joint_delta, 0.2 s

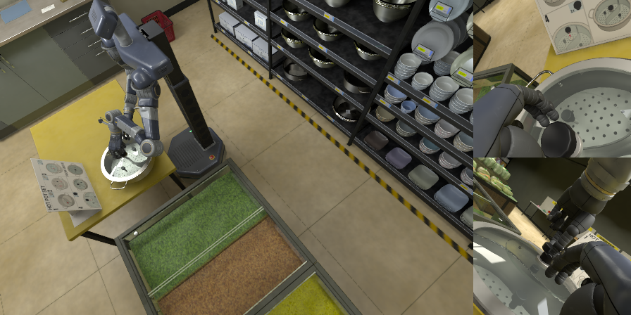R joints -85 -24 22 115 -33 -27 44, 323 90 905, 40 43 -81, 56 59 59, 52, tips 16 14 124, 24 81 125, 6 81 126, -10 40 66, -21 39 59. L joints 48 59 -99 121 22 -107 100, 412 182 935, 0 0 -100, -82 -58 0, 53, tips 15 -13 124, 24 -81 125, 6 -81 125, -10 -40 66, -21 -39 59. Torso joints 619. Base. Camera 159 1300 2163, -18 -45 -88, -80 59 -13

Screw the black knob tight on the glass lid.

R505500497491493507506515t500486500i500500500m500500500r500500499l500501499 L498501501498503499497498t500498500i500502500m500502500r500500500l500500500 B500500500
